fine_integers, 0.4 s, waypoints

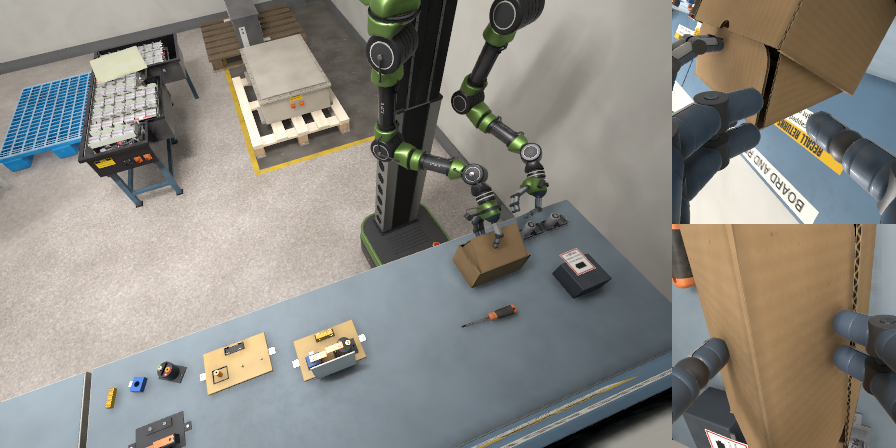R 538 -46 150, 42 -3 -91, -90 4 -42, 60, tips 0 -41 146, 12 36 146, -12 36 147. L 495 135 153, 51 -82 -28, 74 58 -36, 25, tips 0 22 145, 12 -21 147, -12 -21 147. Base. Camera 956 -722 1196, -56 17 -82, 38 92 -7
53753,-4604,15026,-19372,20313,-4584,5961,0,-4054,14557,1151,3585,14621,-1151,3648,14673,49453,13507,15294,6166,18689,-9496,2547,0,2177,14512,1151,-2055,14680,-1151,-2105,14668,0,0,0

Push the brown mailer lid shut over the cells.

50876,-4468,14526,-20135,21113,-3276,4495,0,-3171,14479,1151,3084,14635,-1151,3096,14575,49399,13485,15325,6170,18691,-9489,2540,0,2168,14516,1151,-2011,14675,-1152,-2057,14660,2,-3,-1
